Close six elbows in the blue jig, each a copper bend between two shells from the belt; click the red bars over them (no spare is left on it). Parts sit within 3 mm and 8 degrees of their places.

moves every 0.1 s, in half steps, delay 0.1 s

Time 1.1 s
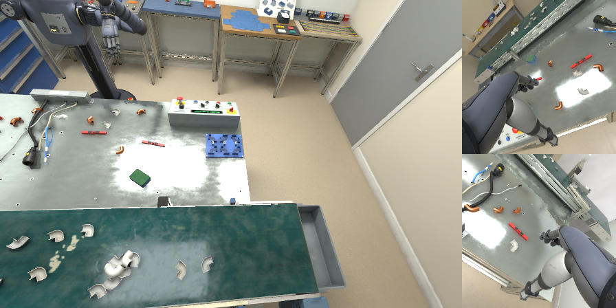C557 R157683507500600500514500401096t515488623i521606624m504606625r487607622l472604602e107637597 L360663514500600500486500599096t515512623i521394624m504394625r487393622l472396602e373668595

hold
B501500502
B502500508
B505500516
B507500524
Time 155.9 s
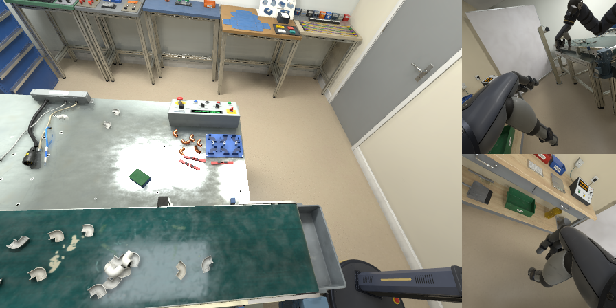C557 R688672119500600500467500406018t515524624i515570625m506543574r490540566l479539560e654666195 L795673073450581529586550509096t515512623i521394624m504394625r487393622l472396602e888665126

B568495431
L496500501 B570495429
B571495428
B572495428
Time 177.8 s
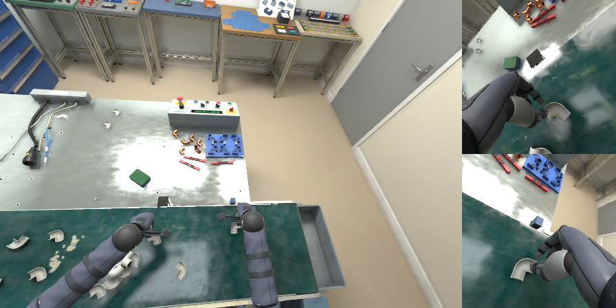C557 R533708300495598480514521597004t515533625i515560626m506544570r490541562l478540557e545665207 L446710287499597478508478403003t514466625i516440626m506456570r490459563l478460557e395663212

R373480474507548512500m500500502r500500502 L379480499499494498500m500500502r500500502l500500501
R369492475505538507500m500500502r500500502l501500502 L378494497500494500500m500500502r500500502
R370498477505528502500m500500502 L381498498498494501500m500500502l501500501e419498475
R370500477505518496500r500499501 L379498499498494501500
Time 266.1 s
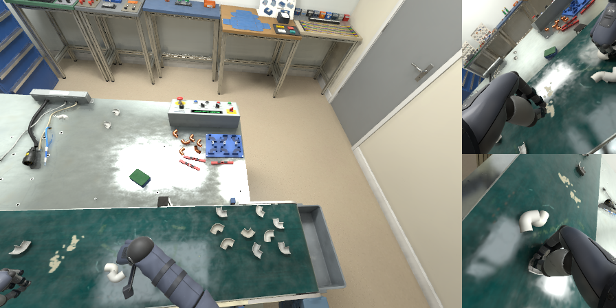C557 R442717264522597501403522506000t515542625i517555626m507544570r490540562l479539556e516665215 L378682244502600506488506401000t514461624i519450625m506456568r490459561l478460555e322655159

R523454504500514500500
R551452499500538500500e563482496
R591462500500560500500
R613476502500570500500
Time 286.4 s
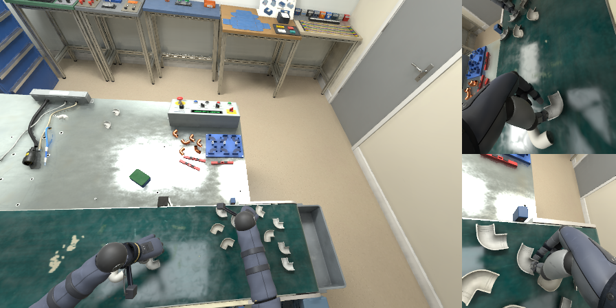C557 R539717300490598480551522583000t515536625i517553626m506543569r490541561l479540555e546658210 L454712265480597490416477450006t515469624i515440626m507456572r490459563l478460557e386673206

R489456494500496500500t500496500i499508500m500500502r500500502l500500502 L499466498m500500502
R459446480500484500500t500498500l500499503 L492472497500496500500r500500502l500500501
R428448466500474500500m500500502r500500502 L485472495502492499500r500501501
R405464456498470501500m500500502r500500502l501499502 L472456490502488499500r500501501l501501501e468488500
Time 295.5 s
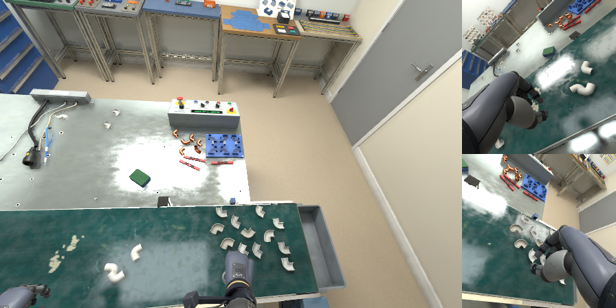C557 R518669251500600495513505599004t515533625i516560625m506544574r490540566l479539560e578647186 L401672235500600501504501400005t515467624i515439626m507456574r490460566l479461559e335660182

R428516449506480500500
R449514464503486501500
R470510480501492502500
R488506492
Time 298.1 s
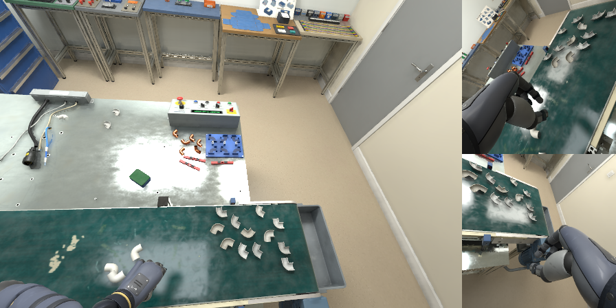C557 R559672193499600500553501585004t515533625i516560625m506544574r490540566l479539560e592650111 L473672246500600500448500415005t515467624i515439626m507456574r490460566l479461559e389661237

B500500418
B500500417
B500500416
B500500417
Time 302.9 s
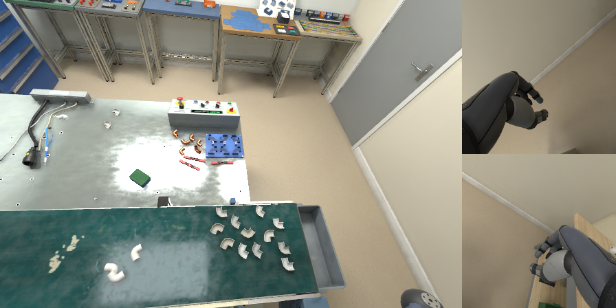C557 R707672059499600500600501495004t515533625i516560625m506544574r490540566l479539560e651650000 L712672159500600500400500504005t515467624i515439626m507456574r490460566l479461559e664660228

B557500500
B553500500
B549500500
B545500500
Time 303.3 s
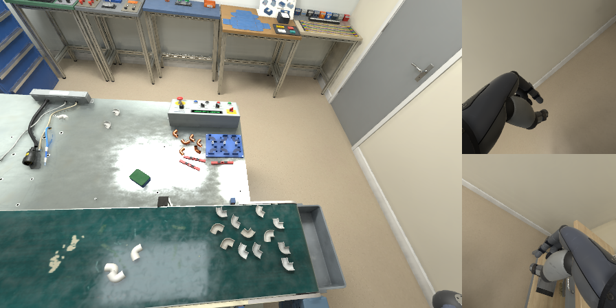C557 R733672057499600500600501495004t515533625i516560625m506544574r490540566l479539560e677650000 L737672157500600500400500504005t515467624i515439626m507456574r490460566l479461559e689660227

B540500500
B535500500
B530500500
B524500500
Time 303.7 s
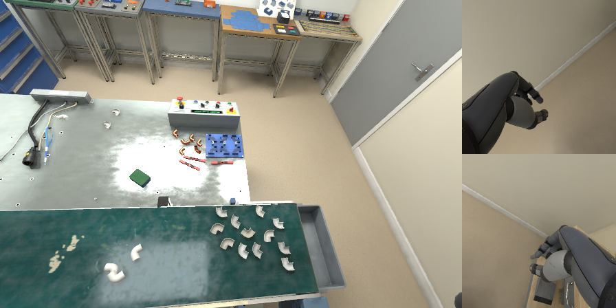C557 R751672057499600500600501495004t515533625i516560625m506544574r490540566l479539560e695651000 L756673157500600500400500504005t515467624i515439626m507456574r490460566l479461559e707660226

B518500499
B512500500
hold
B502500502
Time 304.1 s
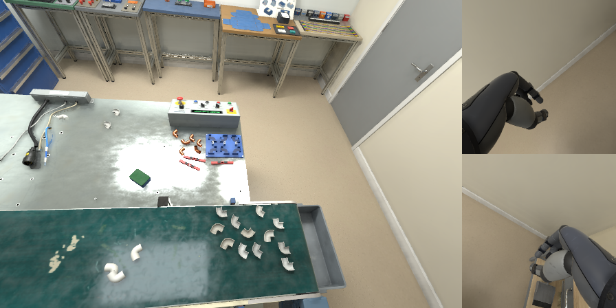C557 R760672056499600500600501494004t515533625i516560625m506544574r490540566l479539560e703650000 L764673156500600500400500504005t515467624i515439626m507456574r490460566l479461559e716660226

B505500505
B510500511
B516500517
B521501522
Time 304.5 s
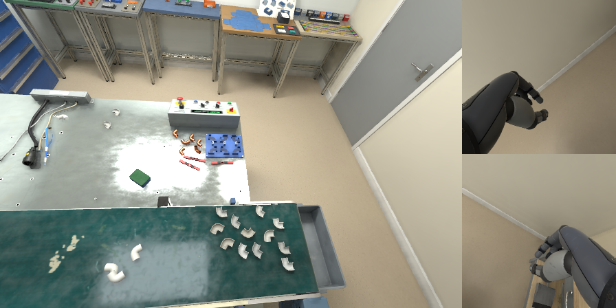C557 R762672058500600500600500496004t515533625i516560625m506544574r490540566l479539560e708650000 L765672158501600500400501503005t515467624i515439626m507456574r490460566l479461559e717660227

R505502502500498500500 L503502503 B526501527
B530501531
B535501535
B540502541
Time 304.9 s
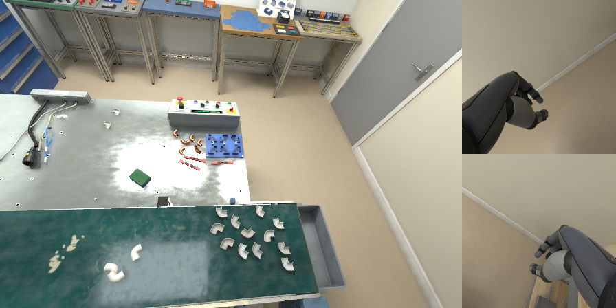C557 R778672068500600500600500505004t515533625i516560625m506544574r490540566l479539560e729651000 L772672168501600500400501494005t515467624i515439626m507456574r490460566l479461559e718660232

B544502546
R504502505 B548502549
B552503553
B555503558
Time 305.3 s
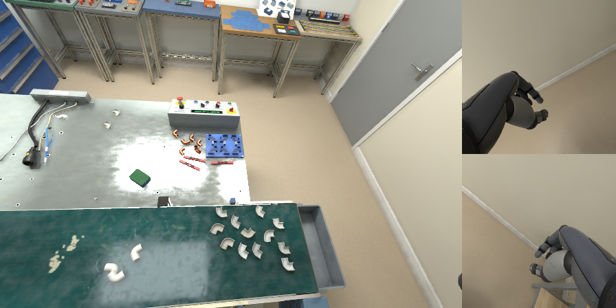C557 R802672087500600501598500519004t515533625i516560625m506544574r490540566l479539560e764651007 L783672185501600500402501481005t515467624i515439626m507456574r490460566l479461559e720660242

B558503560
B561504563
B564504568
L500500504 B566505569
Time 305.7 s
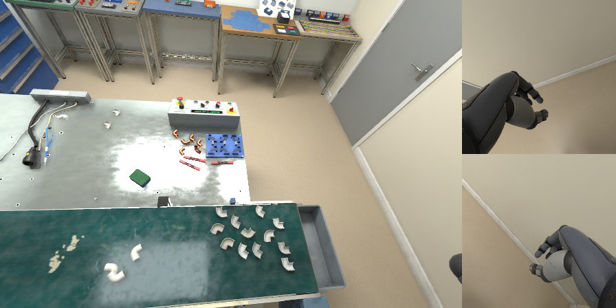C557 R830672118500600500593500537004t515533625i516560625m506544574r490540566l479539560e807651032 L792672211501600500407501462005t515467624i515439626m507456574r490460566l479461559e720660255

B568505570
B570505571
R499498503 B572505572
B572505575
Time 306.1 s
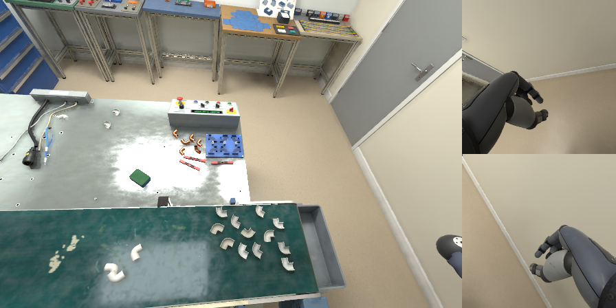C557 R854672161499600500582500557004t515533625i516560625m506544574r490540566l479539560e851651072 L797672243500600500418501443005t515467624i515439626m507456574r490460566l479461559e717660269

L499502503 B572506575
B573506575
B573505574
B572505573
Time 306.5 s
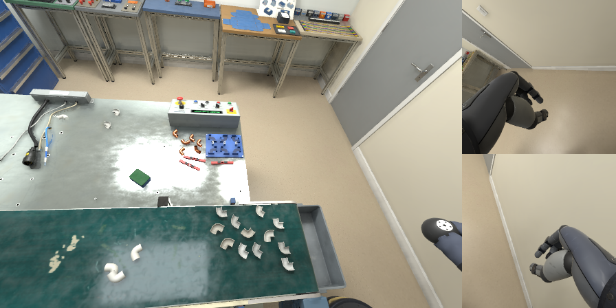C557 R869672211499600500566500575004t515533625i516560625m506544574r490540566l479539560e888651124 L794672277500600500434501425005t515467624i515439626m507456574r490460566l479461559e710660284

B571506574
B569506573
B568505569
B566505565
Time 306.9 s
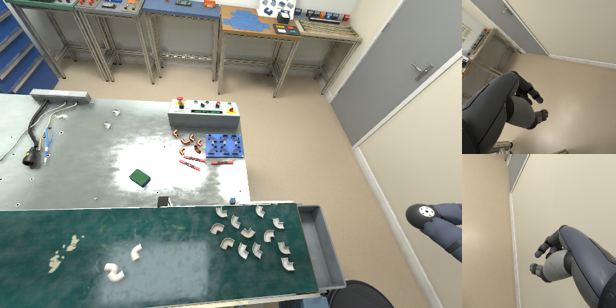C557 R872672263499600500547500588004t515533625i516560625m506544574r490540566l479539560e910651182 L784672309500600500453500412005t515467624i515439626m507456574r490460566l479461559e700660296

B564505564
B561504561
B558504557
B554504555
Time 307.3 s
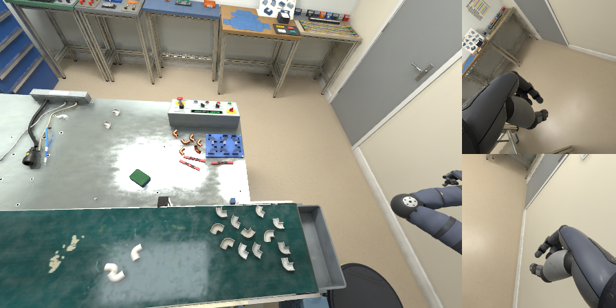C557 R865672308499600500528501596004t515533625i516560625m506544574r490540566l479539560e918651237 L768672336500600500472500404005t515467624i515439626m507456574r490460566l479461559e689660305

B551503550
R499498496 B547503544
L501498497 B543502541
B539502536
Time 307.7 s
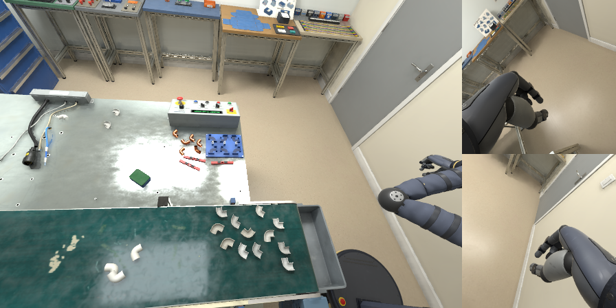C557 R851672344500600500511500599004t515533625i516560625m506544574r490540566l479539560e916651283 L751672354500600500490500401005t515467624i515439626m507456574r490460566l479461559e679660310

B534501531
B529501526
R500498496 B525501521
L501498497 B520501517
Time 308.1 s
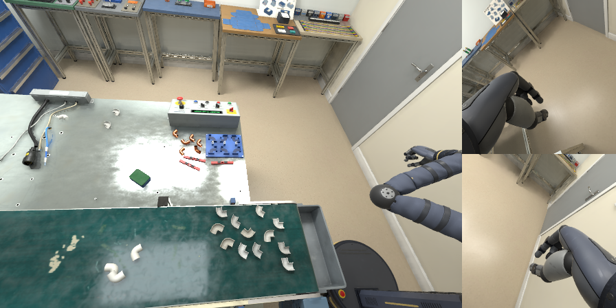C557 R839672366500600499499501600004t515533625i516560625m506544574r490540566l479539560e910651313 L738672365500600500501500400005t515467624i515439626m507456574r490460566l479461559e671660313

R503500497 B515500511
B510500507
L503498497 B505500504
B504500503
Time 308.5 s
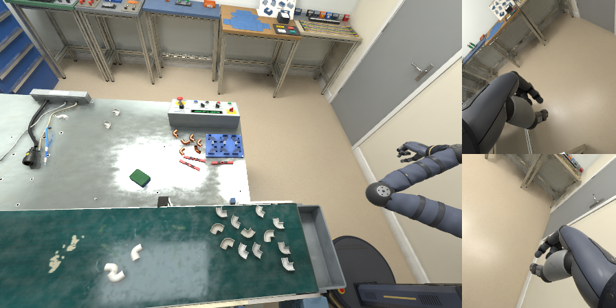C557 R834672375500600499495501600004t515533625i516560625m506544574r490540566l479539560e908651325 L733672370500600500505500400005t515467624i515439626m507456574r490460566l479461559e669660315

B510500502
B520500501
B530500498
B540500496
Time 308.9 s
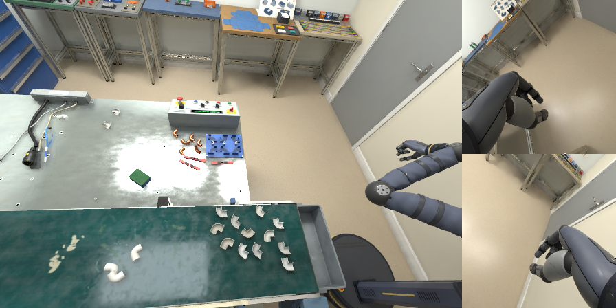C557 R832671379500600500494500600004t515533625i516560625m506544574r490540566l479539560e907651331 L732672373500600501506501400005t515467624i515439626m507456574r490460566l479461559e668660319

B548500495
B554499495
B559499495
B564499496
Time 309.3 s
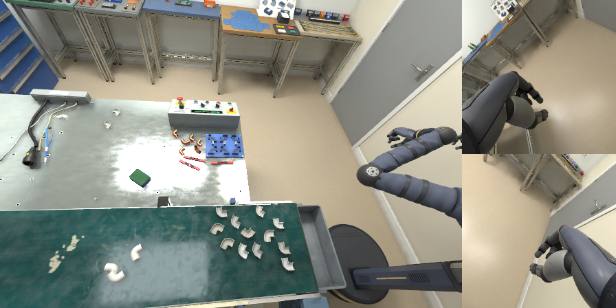C557 R831672400500600500494500600004t515533625i516560625m506544574r490540566l479539560e906651352 L731672394500600501506501400005t515467624i515439626m507456574r490460566l479461559e667660340

B566499497
B566499498
B565499499
B563499499
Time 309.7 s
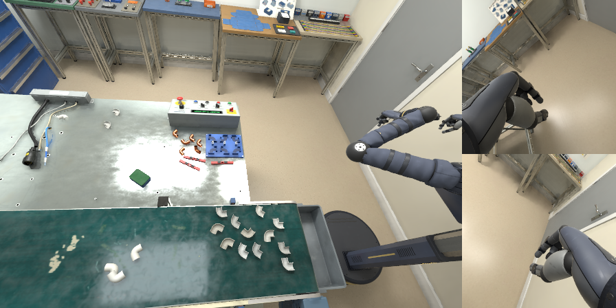C557 R830672429500600500495500600004t515533625i516560625m506544574r490540566l479539560e904651380 L730672424500600500506500400005t515467624i515439626m507456574r490460566l479461559e665660369

B558499500
B552499501
B545499502
B537499502
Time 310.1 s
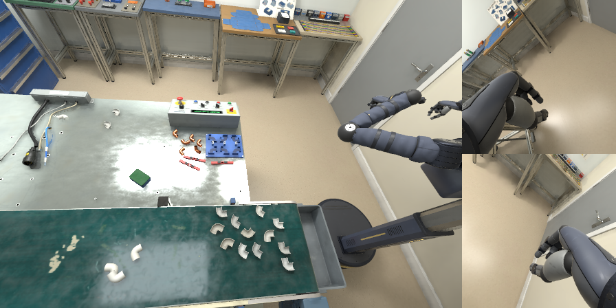C557 R829672455500600499495501600004t515533625i516560625m506544574r490540566l479539560e903651405 L729673450500600500505500400005t515467624i515439626m507456574r490460566l479461559e664660396

B528500502
B518500502
hold
B503500503
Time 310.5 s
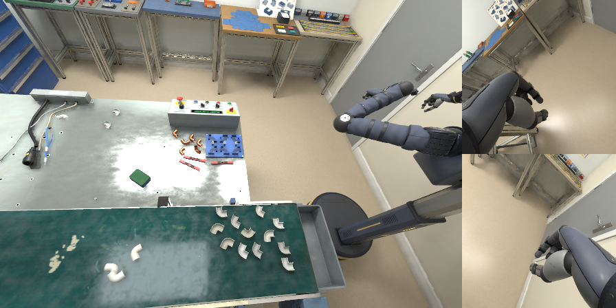C557 R828672468500600499495501600004t515533625i516560625m506544574r490540566l479539560e902651418 L728673463500600500506500400005t515467624i515439626m507456574r490460566l479461559e664660408

B506500509
B510500516
B515500523
R497502508 B520500529
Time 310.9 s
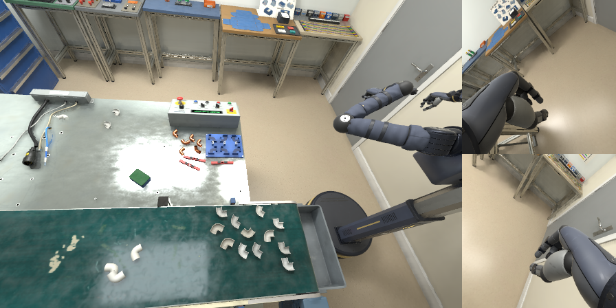C557 R825672471499600500492500600004t515533625i516560625m506544574r490540566l479539560e901650424 L726672463500600501508501400005t515467624i515439626m507456574r490460566l479461559e662660408

L496502501 B524500535
B528501542
R497500499 B532501548
B536501552
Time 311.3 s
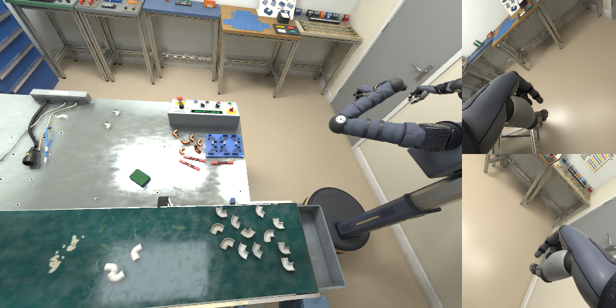C557 R811672485499600500482500598004t515533625i516560625m506544574r490540566l479539560e891651447 L713672467500600501519501402005t515467624i515439626m507456574r490460566l479461559e655660405

B540502557
B543502564
B546503567
B549503570
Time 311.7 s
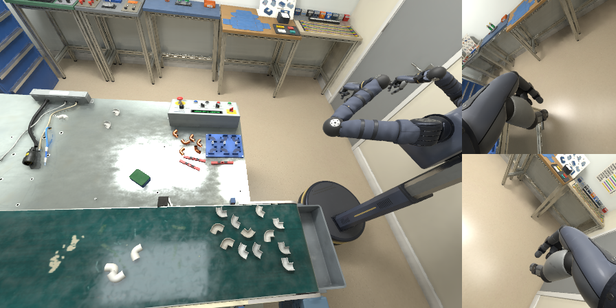C557 R784672506500600500465500594004t515533625i516560625m506544574r490540566l479539560e870651481 L691672470500600500535501406005t515467624i515439626m507456574r490460566l479461559e645660399

L497500497 B551503573
B552504576
B554504579
R497498497 B556504580
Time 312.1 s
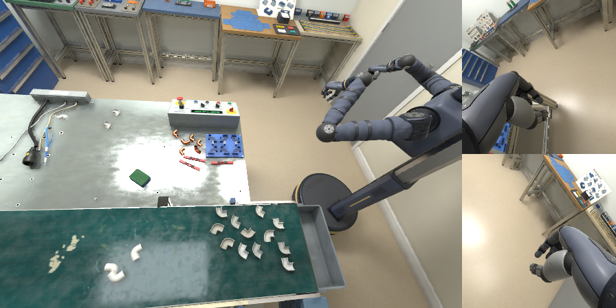C557 R746672524500600499445500583004t515533625i516560625m506544574r490540566l479539560e834651519 L662672468500600500556501417005t515467624i515439626m507456574r490460566l479461559e634660388

B557504581
R497500499 B557505583
B557505583
B557505581
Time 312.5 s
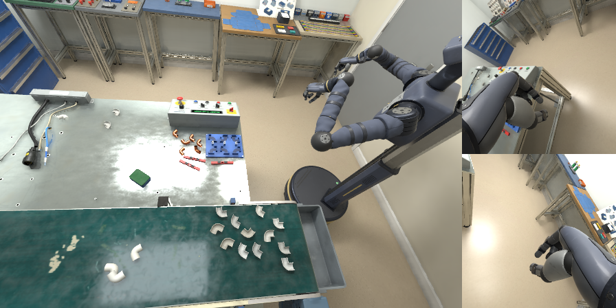C557 R698672533500600499426500567004t515533625i516560625m506544574r490540566l479539560e785651551 L632672459500600500575500434005t515467624i515439626m507456574r490460566l479461559e625660374

B557504579
B556504578
B554504578
B552504576
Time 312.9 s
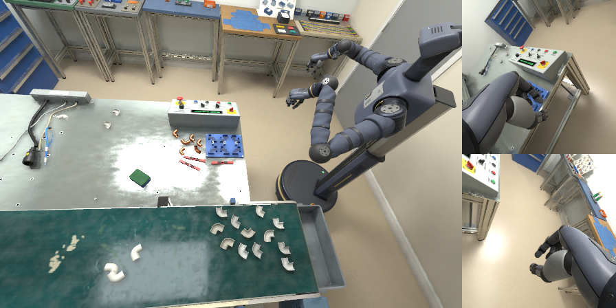C557 R650672531500600499411500546004t515533625i516560625m506544574r490540566l479539560e730651570 L604672442500600500589500454005t515467624i515439626m507456574r490460566l479461559e619660358

B550504572
B548504568
B546503563
B543503558
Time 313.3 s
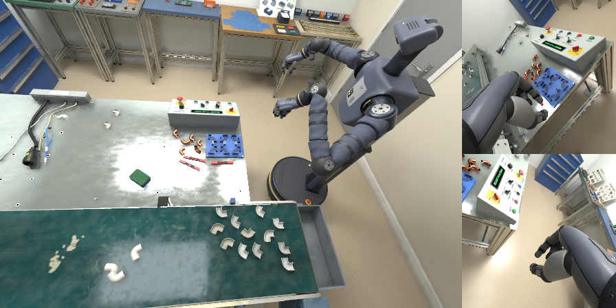C557 R608672518500600499403500524004t515533625i516560625m506544574r490540566l479539560e677651574 L584672421500600500597500476005t515467624i515439626m507456574r490460566l479461559e618660343

B539503555
L502498499 B535503550
R504498499 L502498499 B531502543
R504498500 B527502537
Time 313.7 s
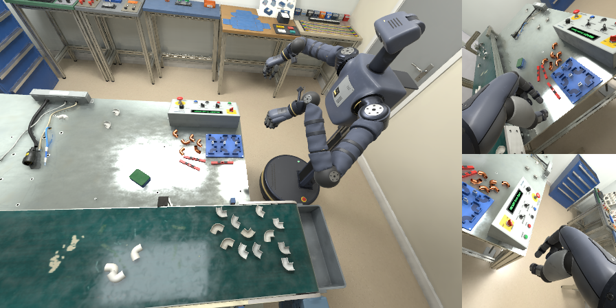C557 R579672502501600500400501507004t515533625i516560625m506544574r490540566l479539560e637651569 L572672402500600500600500493005t515467624i515439626m507456574r490460566l479461559e619660331

B523502533
B519501527
B515501519
B510501514
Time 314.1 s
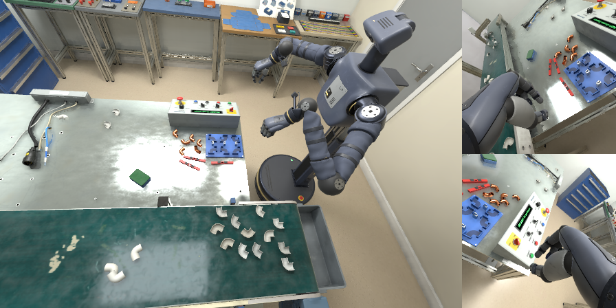C557 R563672490501600500400501496004t515533625i516560625m506544574r490540566l479539560e613651563 L566672390500600500600500504005t515467624i515439626m507456574r490460566l479461559e620660324

R503498503 L501498504 B505501508
L503498503
hold
R503500501
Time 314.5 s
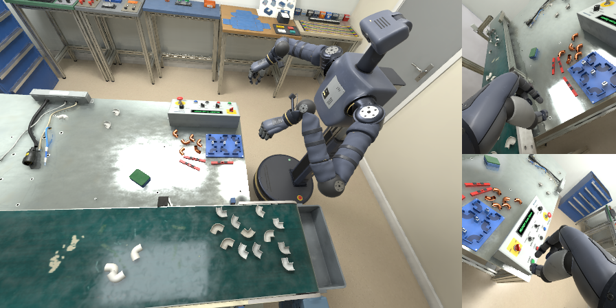C557 R559672487500600500400500494004t515533625i516560625m506544574r490540566l479539560e608651562 L565672387500600500600500506005t515467624i515439626m507456574r490460566l479461559e620660323

hold
hold
hold
hold
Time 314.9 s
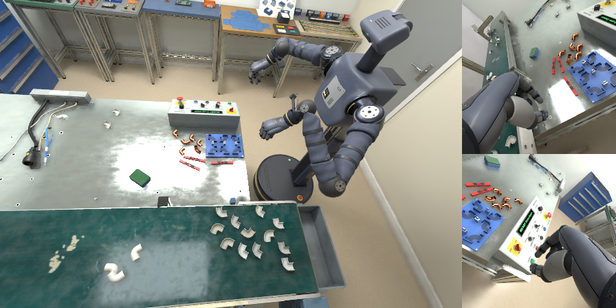C557 R559672487500600500400500494004t515533625i516560625m506544574r490540566l479539560e608651562 L565672387499600500600501506005t515467624i515439626m507456574r490460566l479461559e620660323

hold
R500496500 L500496500 B500500500
R500484500e500484500 L500484500e500484500
R500468500e500466500 L500468500e500466500
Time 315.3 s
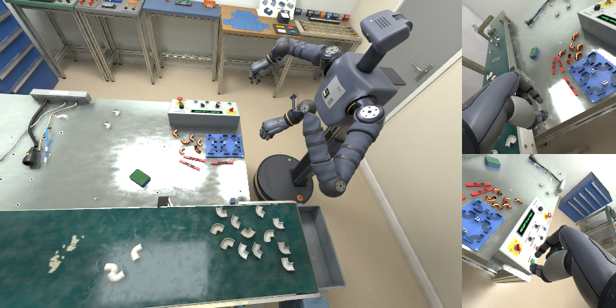C557 R559672487500600500400500494004t515533625i516560625m506544574r490540566l479539560e607650562 L565672387499600500600501507005t515467624i515439626m507456574r490460566l479461559e620660323

R500454500e500458500 L500454500e498458501
R503450501e497456499 L502450499e496456501
R502454499e497458499 L502454499e498458501
R500460500e500460500 L500460500e500460500
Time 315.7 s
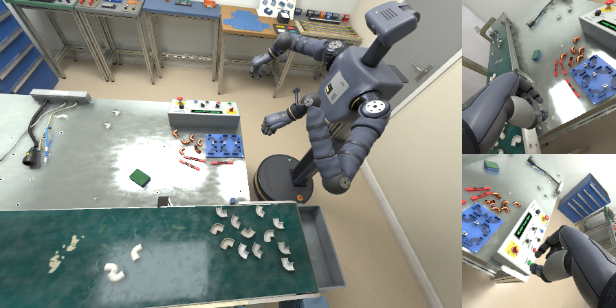C557 R559662487500600500400500494004t515533625i516560625m506544574r490540566l479539560e607642561 L565663387499600500600501507005t515467624i515439626m507456574r490460566l479461559e620652323

R500470500e503464501 L498470501e504464499
R500486500e505478502 L500486500e506478498
R500498500
hold
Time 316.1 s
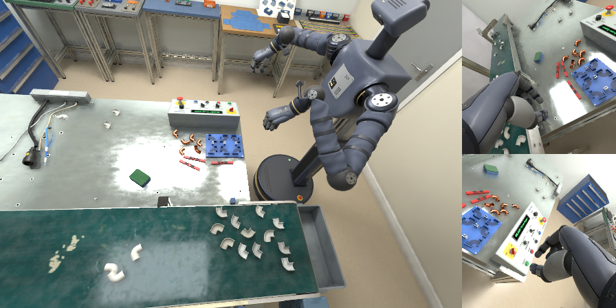C557 R559656487500600500400500494004t515533625i516560625m506544574r490540566l479539560e608635562 L565656387500600500600500507005t515467624i515439626m507456574r490460566l479461559e620644323

hold
hold
hold
B505500507
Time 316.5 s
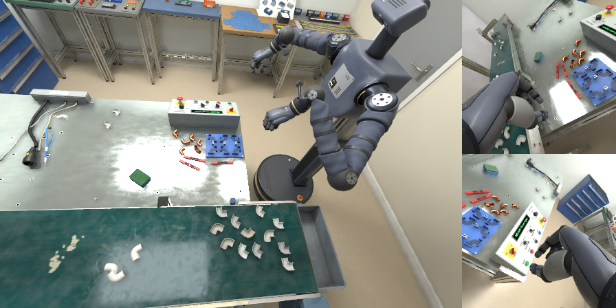C557 R559656487500600500400500494004t515533625i516560625m506544574r490540566l479539560e608635562 L565656387500600500600500507005t515467624i515439626m507456574r490460566l479461559e620645323

B515500520
B526501534
R489504494 B535501544
R488504492 L491506493 B542502552
